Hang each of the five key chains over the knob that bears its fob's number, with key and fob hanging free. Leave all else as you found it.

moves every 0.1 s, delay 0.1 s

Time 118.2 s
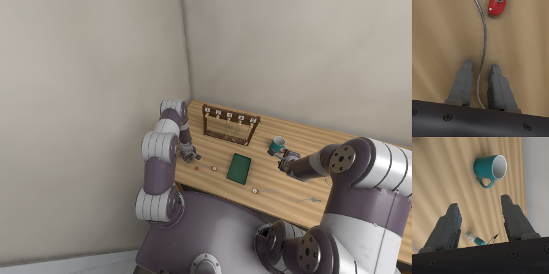C553 R599656337530571564531429564057e568554272 L471714359500600501426500433025e470589344

hold
hold
hold
hold
L500499499500500500475
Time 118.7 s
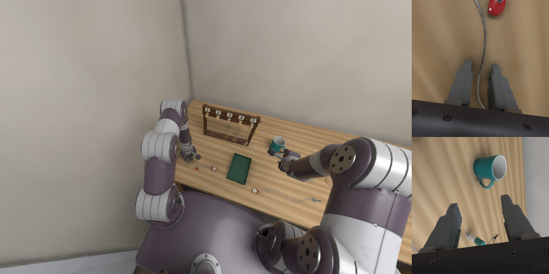C553 R599656337530571564531429564057e568553272 L471714359500600500426500433025e470589344

hold
hold
hold
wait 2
L500488499503498500500
L500474499505496500500
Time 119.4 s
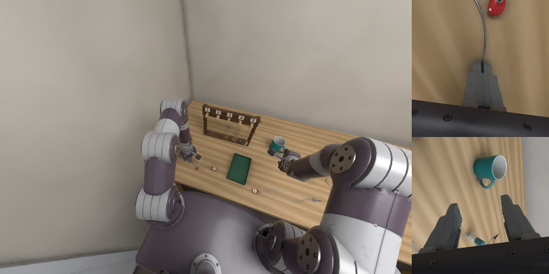C553 R599656337530571564531430564057e568553272 L471714359500600500426500433002e470589344

L500461499507494499500
L500452499509493499500
L500447500510493498500
L500446500510492498500
L500445500510492498500
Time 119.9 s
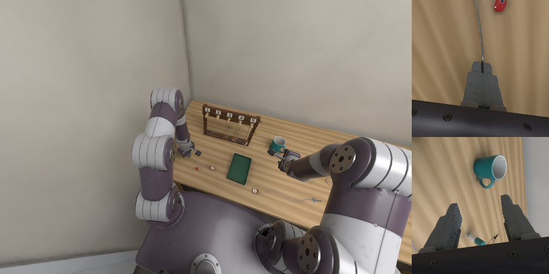C553 R599656337530571564531430564057e568553272 L471696358501599513432510427002e469569333

L500446500510492497500
L500446500510492497500
L502446501511492496500
L509448506511493495500
L516452512512493494500
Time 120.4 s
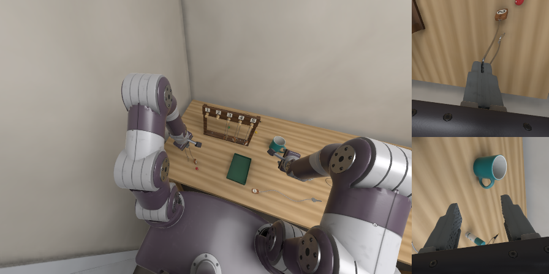C553 R599656337530571564531430564057e568553272 L472667359502595532444528422002e468547310

L527461520511494492500
L536472527510495490500
L543484531509496489500
L546493531508497489500
L546497531507497489500
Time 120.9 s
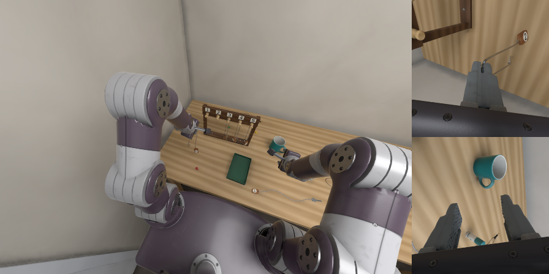C553 R599656337530571564531429564057e568553272 L486647370511585552460551424002e471542301

L545499530506497489500
L542499528505497489500
L537500524504497490500
L530500522504498492500
L523500521503499494500
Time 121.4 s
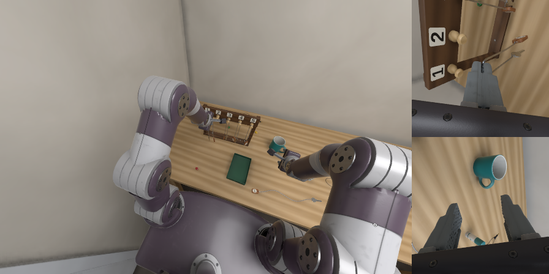C553 R599656337530571564531430564057e568553272 L507647386522577560475564427002e478549310

L516500520502499496500
L510500519
L507500517
L505500516
L504501513
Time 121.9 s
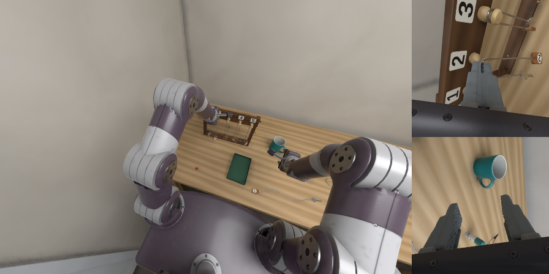C553 R599656337530571564531430564057e568553272 L515648397526574563480567429002e482555317

L503503509
L502501505
hold
hold
hold
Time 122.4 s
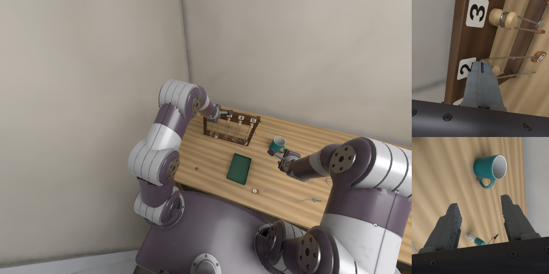C553 R599656337530571564531430564057e568553272 L517649402526574563480568429002e483557320

hold
hold
hold
hold
hold
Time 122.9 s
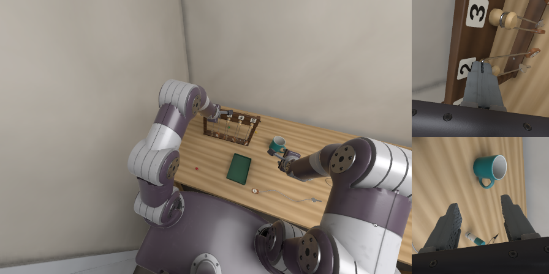C553 R599656337530571564531430564057e568553272 L517648402526573563480568429002e483557320

hold
hold
hold
hold
hold
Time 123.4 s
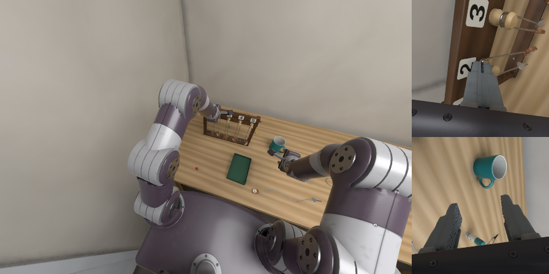C553 R599656337530571564531430564057e568553272 L517648402526573563481568429002e483557320

hold
hold
hold
hold
hold
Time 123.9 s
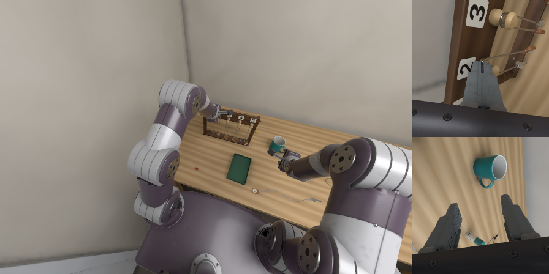C553 R599656337530571564531430564057e568553272 L517648402526573563481568429002e483557320

hold
hold
hold
hold
hold
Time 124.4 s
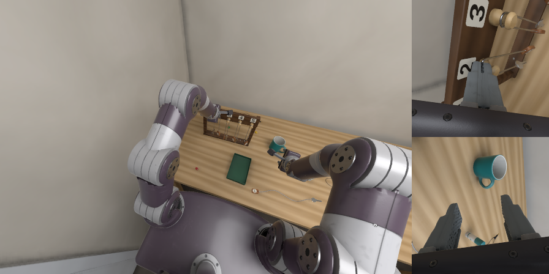C553 R599656337530571564531430564057e568553272 L517648402526573563481568429002e483557320

hold
hold
hold
hold
hold
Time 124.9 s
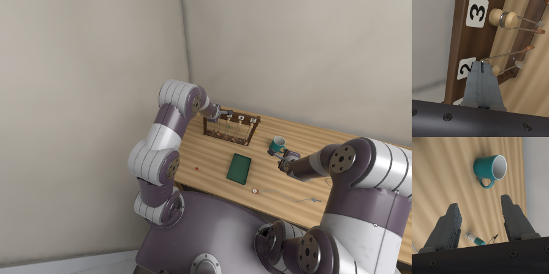C553 R599656337530571564531430564057e568553272 L517648402526573563480568429002e483557320

hold
hold
R503509492497501500488e506502508 L499499499500500501511e500501500
R507520484494501500475e512506513 L499499497e500500498
R511530478491502502500e517511515 L496495488500500500500e497494491
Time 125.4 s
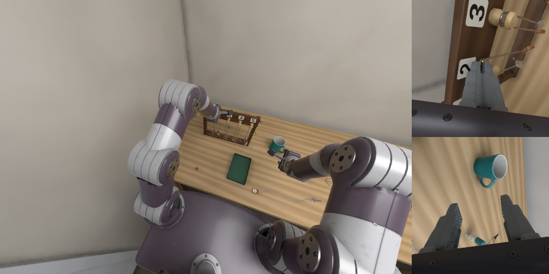C553 R599658336531572562531431565044e569554273 L517648402525574563480568429013e484557320

R513536473488503504495 L492491478e494487484
R514538471486504505500 L484489467500499500500e490482477
R513538471485505506500 L476490462500498500508e486481473
R512535473485505508500 L465496465499496501500e484485476
R512534475485506509500 L457503472499494501507e484490482
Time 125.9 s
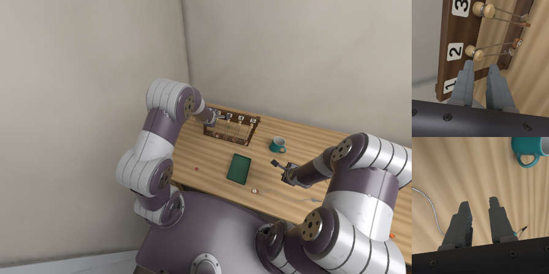C553 R606677323528586543539449576027e579562281 L511645389525573564481568429021e479551310

R512533476485506509500 L453508477499492501500e484494488
R511532476486506510500 L452510478499491502507e485496490
R511531476487506511500 L452510478499491502500e486497491
R512529477487506510500 L453509479499490502507e487497494
R510522482491504508500 L463507483499491502500
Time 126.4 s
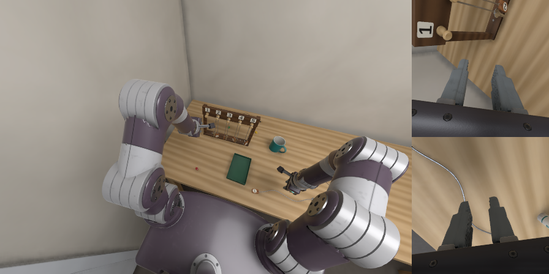C553 R613694311515597519553476581027e592573286 L490648377516574565488567427035e471547302

R507515488494503505500 L473506488499493502500
R505512491496502504500 L477505490499494501500
R505511492496502504500 L478504490499495501500
R504512492496502504500 L474504488499494501506
R502516492497502503500 L464507484499491501500
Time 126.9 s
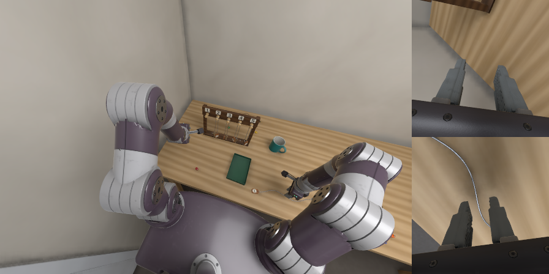C553 R617706304503600503560496580027e601582288 L473652369506575566497566425042e467546300

R501515494498501502500 L457509481499488501506
R500508497 L456509480499487502500
L461507482499488502500
L471505487499491501500
L482503492500494501500
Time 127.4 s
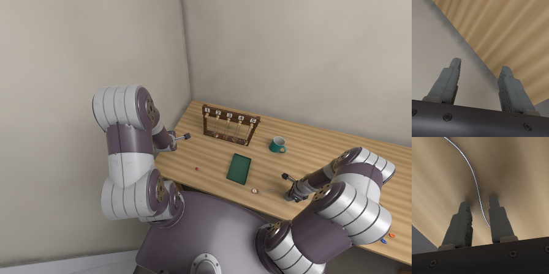C553 R618712302500600499562501579027e604587289 L453656360492576564511565424054e461547299

L491502496500497501500
L497500498500499501503
hold
hold
hold
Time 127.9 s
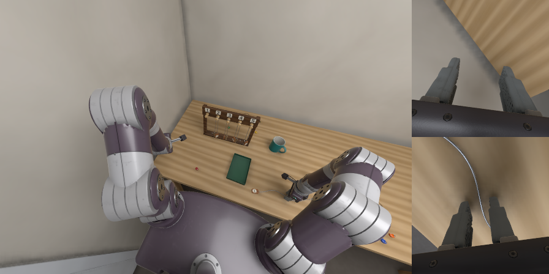C553 R618712302500600500562501579027e604587289 L449657358488576563514565425057e459548299

hold
R499500500
R499502500
R500504499
R500505499
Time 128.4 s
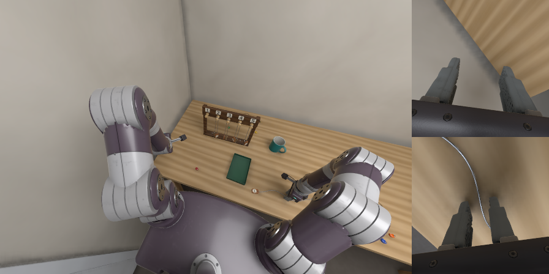C553 R618712302500600500562500579027e604588289 L449657358488576563514565425057e459548299

R499504499
R499504499
R499505499
R499499499
hold
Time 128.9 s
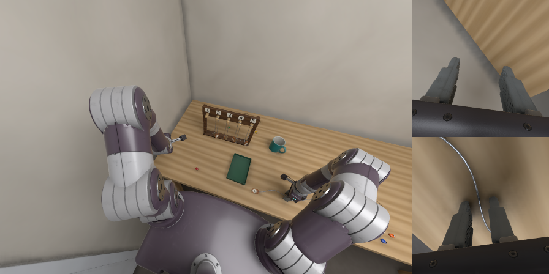C553 R618714302500600500562500579026e605590290 L449657359488576563514565425057e460548299

hold
hold
hold
hold
R500499499500500500473
hold
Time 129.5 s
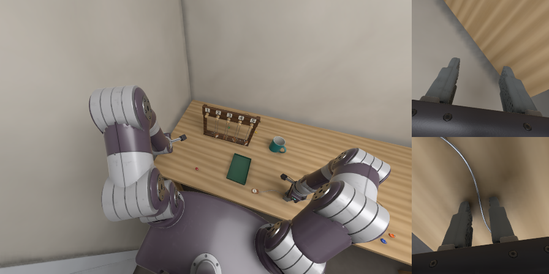C553 R618714302500600500562500579027e605590290 L449657358488576563514565425057e459548299

hold
hold
hold
hold
R500487500502500498500
R500473500504499496500
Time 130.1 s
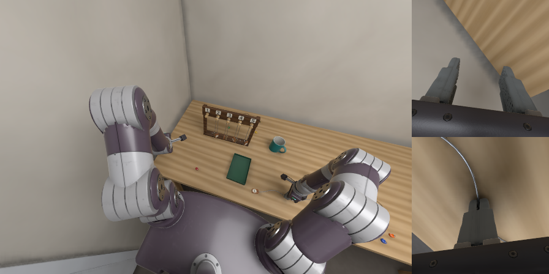C553 R618714302500600500562500579002e605590290 L449657358488576563514565425057e459548299

R499459499505497494500
R499450499506496493500
R499445499506496492500
R500444499506496492500
R500444500506496492500
